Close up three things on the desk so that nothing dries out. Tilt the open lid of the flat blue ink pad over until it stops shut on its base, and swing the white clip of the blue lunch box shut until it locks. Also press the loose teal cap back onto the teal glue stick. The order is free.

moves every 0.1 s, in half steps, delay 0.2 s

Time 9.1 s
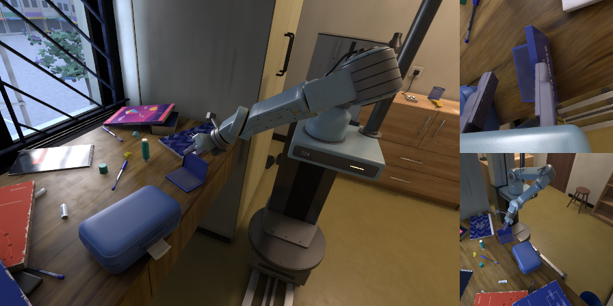C532 R478611421433571521562537569045e569525377

R457526452488500510500
R460530457477502520500
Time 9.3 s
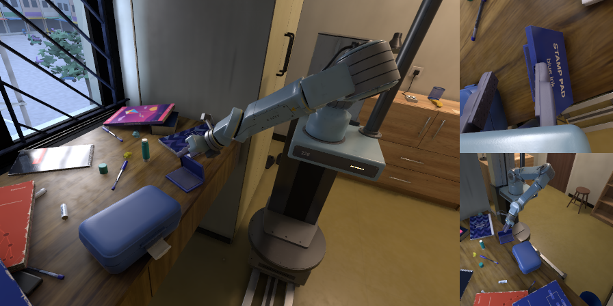C532 R474613416433571521561538569045e566525378

R471542465474500525500
R479550475474500525500
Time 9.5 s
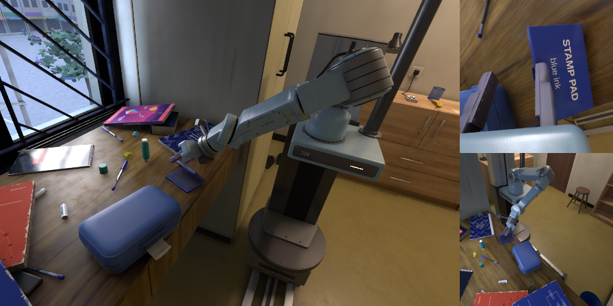C532 R470616411428568516559547565045e566533376

R489542485479498520500
R495532495484498515500e522590484
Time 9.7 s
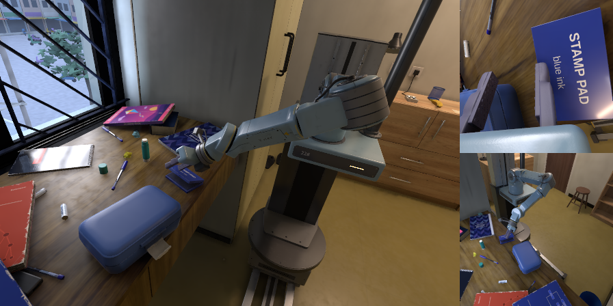C532 R467621408422562510554559560045e569546372

R500530500490500508500e515568489
R500532500e503542497
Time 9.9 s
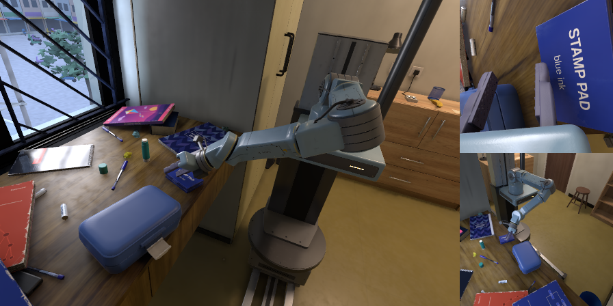C532 R466625407419558505550565556045e571556370

R500526500500500500500e498520500
hold
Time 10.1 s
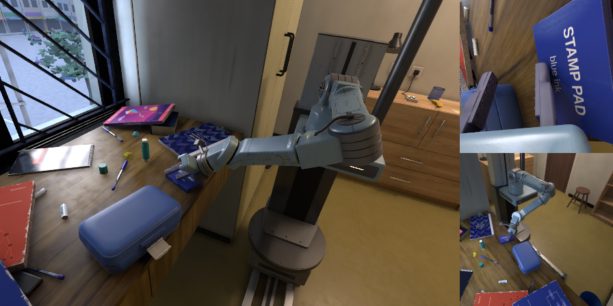C532 R466626407418556504549568555045e572560370

hold
hold
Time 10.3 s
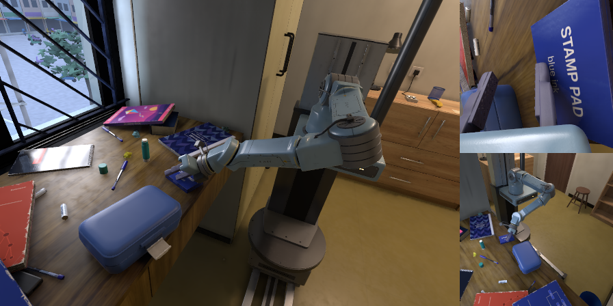C532 R466626407417556504548568555045e572560370

R500486500
R496454501503498495500
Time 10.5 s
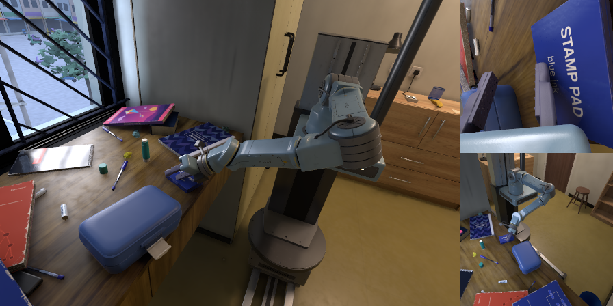C532 R466626407417555504548568555045e572561370

R470444506513492497500
R444460512526486495500
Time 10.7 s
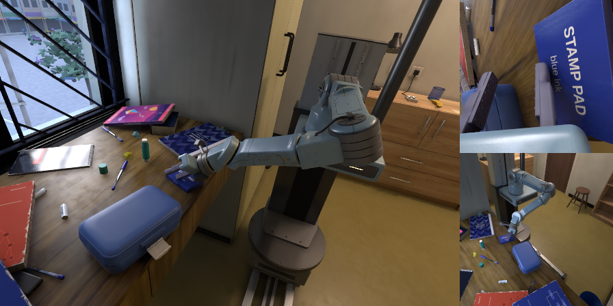C532 R466622407418557504549567556045e571554370

R427480515529484496500
R425488514529484496500
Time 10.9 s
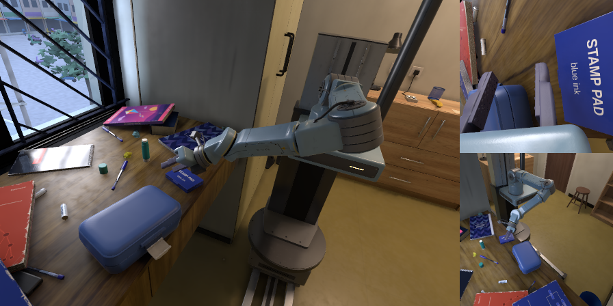C532 R460618408418557506547560564045e566550372

R425494514529484496500
R423496514529482496500e443510528
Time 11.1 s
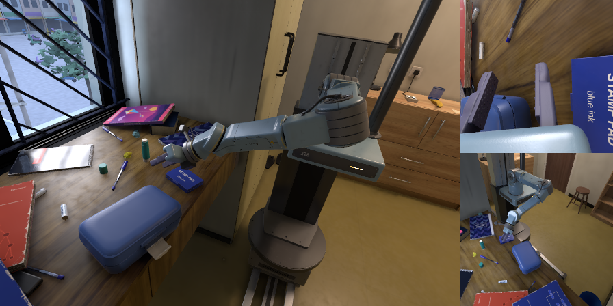C532 R452616410419558507543552573045e559550375

R423498514529482496500
R423500514529484496500
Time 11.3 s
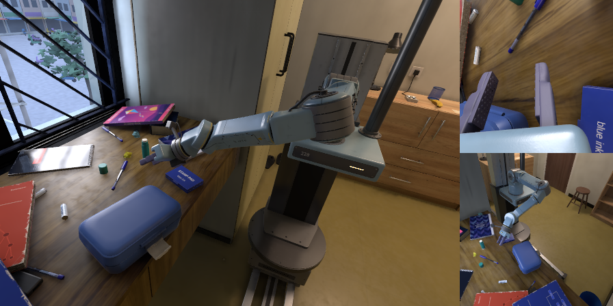C532 R443616411419558508539543582045e552551378

R423502514529484496500
R423502514529482496500
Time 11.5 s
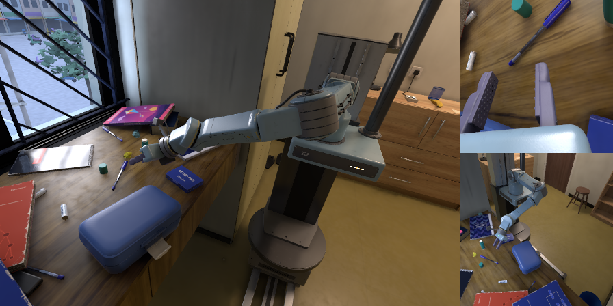C532 R435616413420558510534532588045e545551383

R423504514529482496500
R423506514529482496500
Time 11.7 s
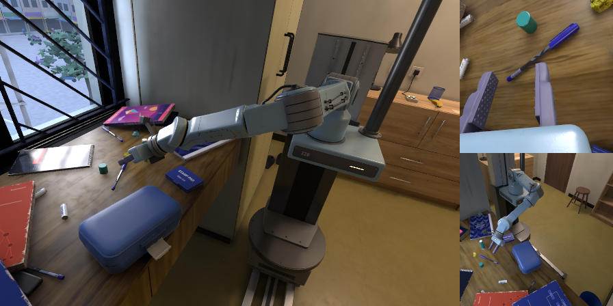C532 R427616414420559511529521593045e538551388

R434510512525486497500
R449508509521488498500
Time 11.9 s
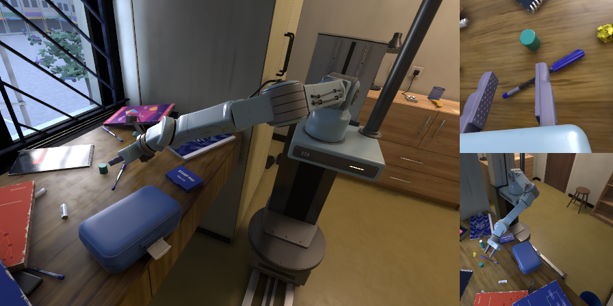C532 R418617416420558513523510597045e530550396

R469502503512492501500
hold
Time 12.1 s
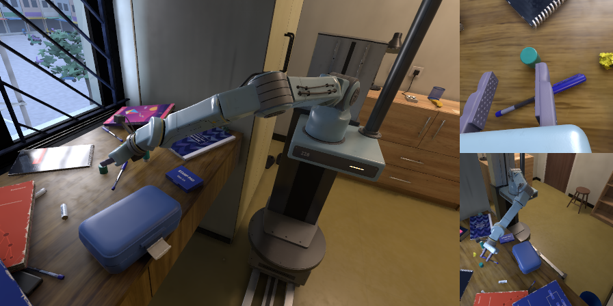C532 R412618417420558514518501598045e523547403

hold
R500500500
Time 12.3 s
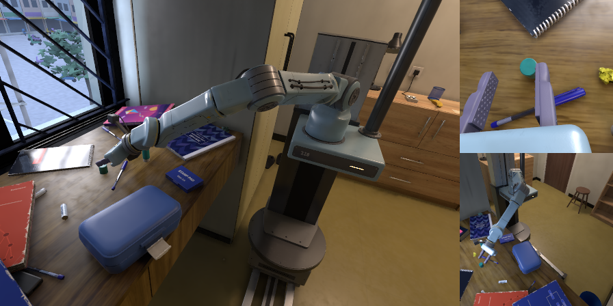C532 R411618417419557514517500599045e522547405

R498504502
R487526505
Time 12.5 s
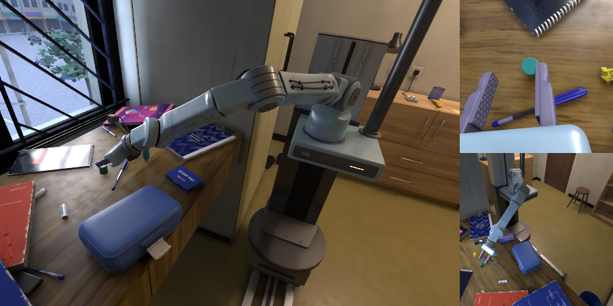C532 R411618417419557514517500599045e522547405

R478550507
R474554509
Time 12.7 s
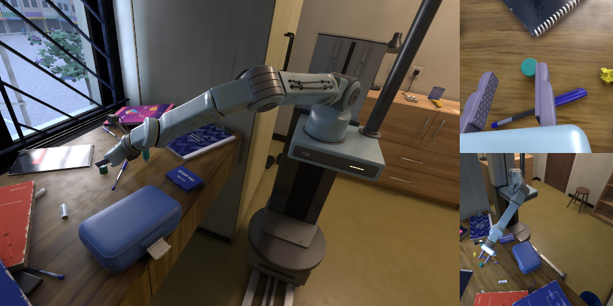C532 R410620417419557514517500599045e520549407

R477542501
R485524501
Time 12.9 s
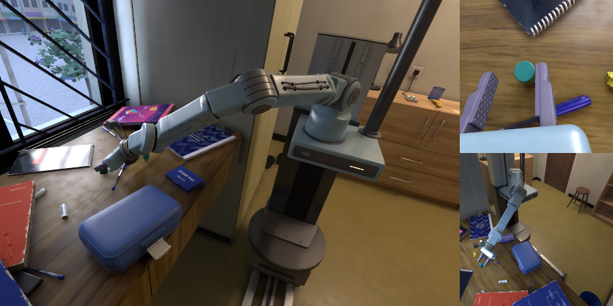C532 R407626418419557514517500599045e517553411

R492514500
hold
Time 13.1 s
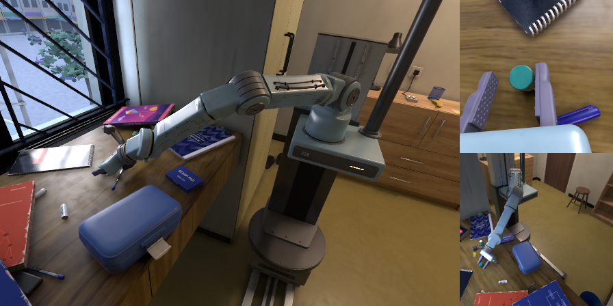C532 R405629418419557514517500598045e514555415

hold
hold
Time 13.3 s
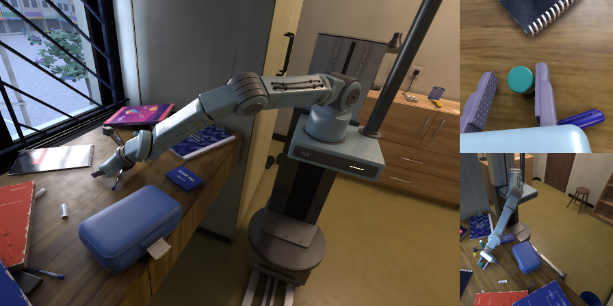C532 R404630418419557514517500599045e514555416

hold
R500500500500500500460
R500500500500500500460
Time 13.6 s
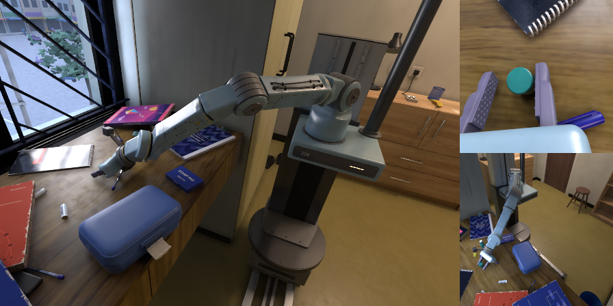C532 R405630418419557514517500599045e514555416

R500500500500500500460
R500500500500500500466
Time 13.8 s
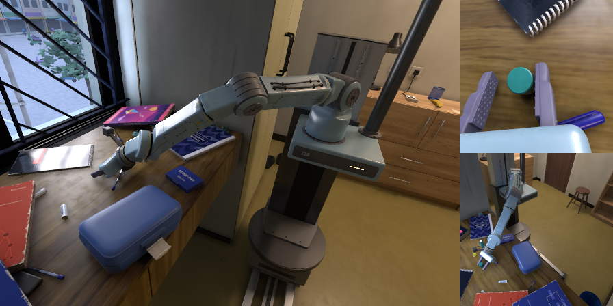C532 R405630418419557514517500599040e514555416

hold
hold
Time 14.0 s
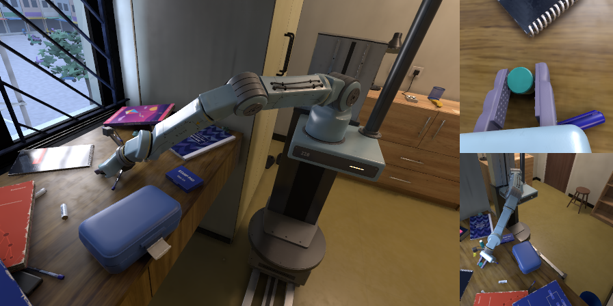C532 R404630418419557514517500599024e514555416

hold
hold
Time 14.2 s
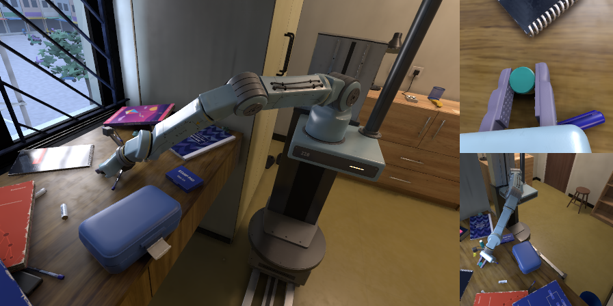C532 R405630418419557514517500599023e514555416

R502490500500498500500
R504470501500496500500
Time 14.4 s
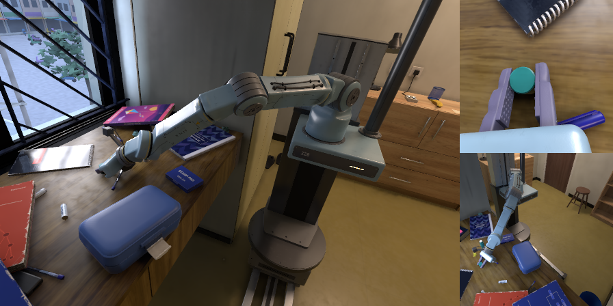C532 R405630418419557514517500599023e514555416

R506454501500494500500
R507452504500492498500
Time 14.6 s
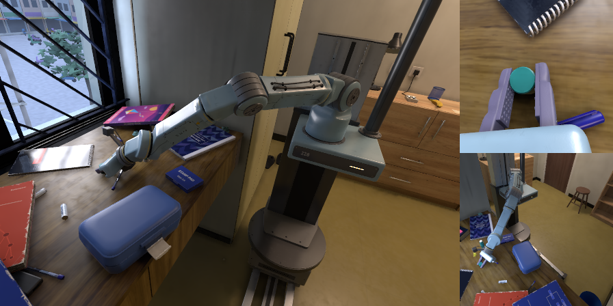C532 R405628418419557513516500599023e515554414

R513448507500492498500
R524438513500490500500
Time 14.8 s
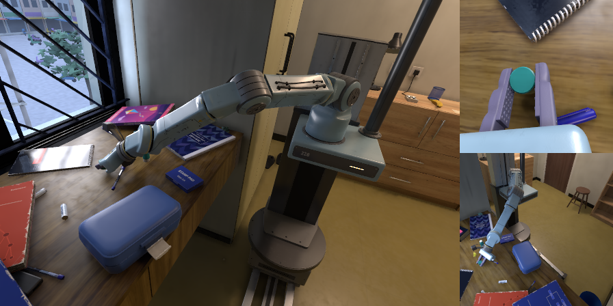C532 R405623419419557511513500599023e518551410

R533432515500488500500
R546432524500486500500
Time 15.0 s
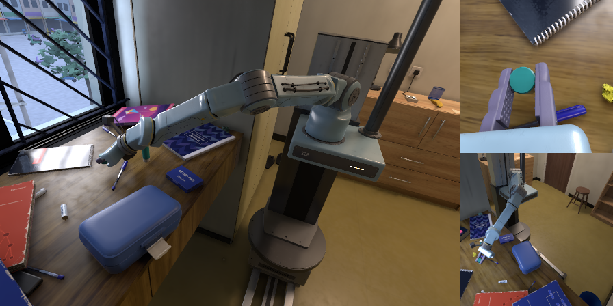C532 R407617420419558508510500599023e522551404

R562436536500486500500
R575446541500484500500
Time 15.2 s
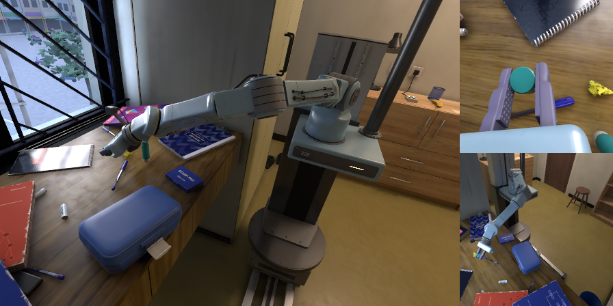C532 R411609421419558504505500600023e527548399

R582462546500484500500e538480467
R587482554500484500500e530492474
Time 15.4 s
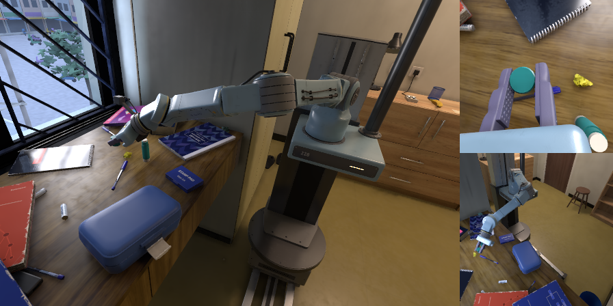C532 R419602425418557499499500600023e532545394

R589500554500484500500e517496485
R569524548500486498500e503512495
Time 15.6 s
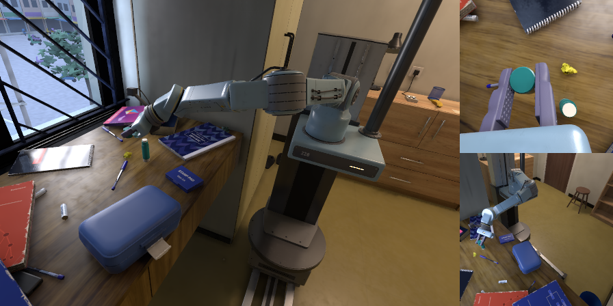C532 R428598431418557494493500600023e535544391

R542546534500488498500
R519544518500492498500
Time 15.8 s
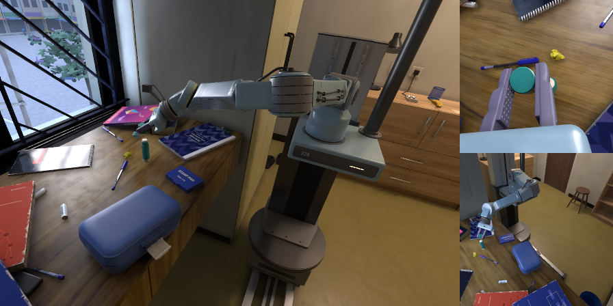C532 R437598437418557489487500599023e536545390

R507522508
hold
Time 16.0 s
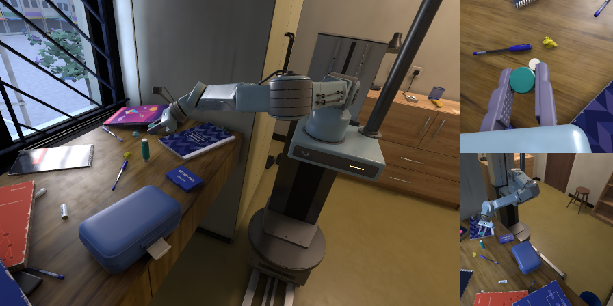C532 R440604440419557486483500599023e535548391

hold
hold
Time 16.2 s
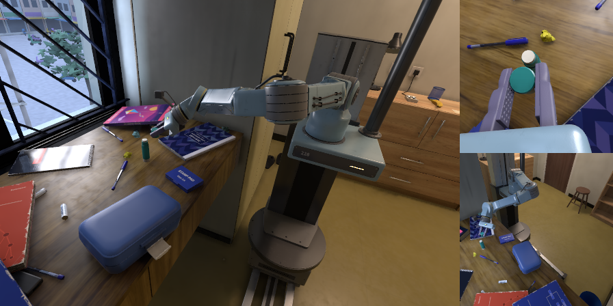C532 R441605440419557485482500598023e535549391

hold
R486500497497500516500
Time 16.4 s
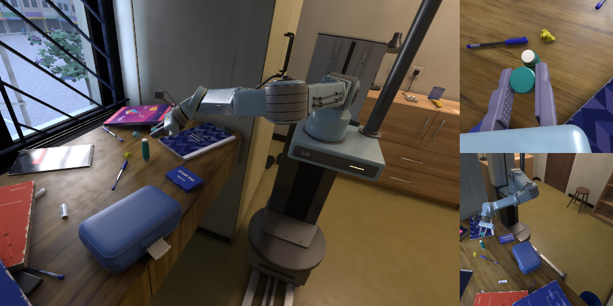C532 R441605440419557485482500598023e535549391

R473500494495500532500
R473504494494500538500
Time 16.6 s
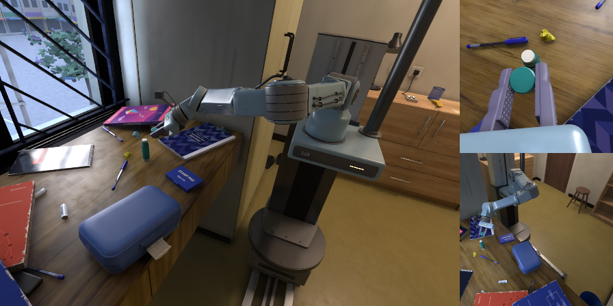C532 R440605440417554485482501598023e534551391

R479506495494500538500
R486510497495500534500e509582496
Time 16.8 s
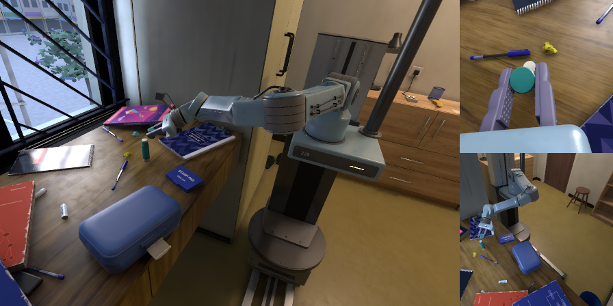C532 R436605439410541484482500598023e535559390

R490512498496500528500e508574500
R492506498497500516500
